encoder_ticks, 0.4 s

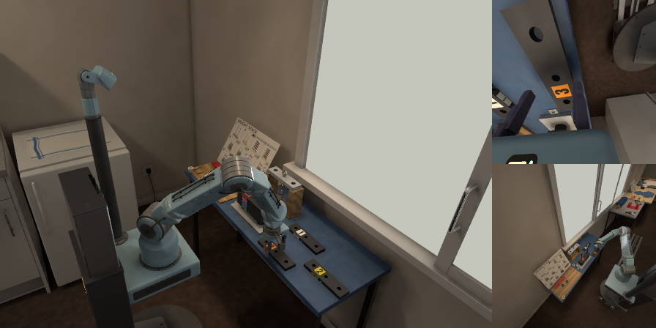R joints 51 45 37 117 -58 40 -81, 472 -186 58, 0 0 -100, -100 0 0, 64. Torso joints 447. Base. Camera -248 -1043 1108, 48 72 -50, 84 -54 3
2632,2560,2464,3379,1386,2499,1124,64,447,0,0,2048

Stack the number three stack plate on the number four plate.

2622,2573,2450,3378,1375,2483,1140,64,447,0,0,2048
